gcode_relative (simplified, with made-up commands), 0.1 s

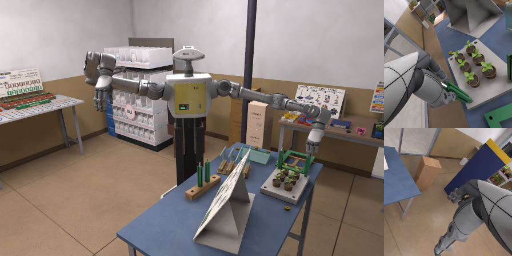R 521 -454 482, 0 0 -100, 98 -20 0, 104, tips 9 -10 133, 25 112 135, 6 113 135, -11 113 131. L 617 612 171, -1 1 -100, -78 63 1, 6, tips 16 -35 134, 18 -66 135, 7 -48 68, -11 -47 60. Base. Camera 1819 -141 851, -93 8 -37, 10 100 -2

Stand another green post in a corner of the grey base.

T2 G91 G1 X0.8 Y-0.3 Z-3.2 A0.0 B0.0 C0.0 S0.0
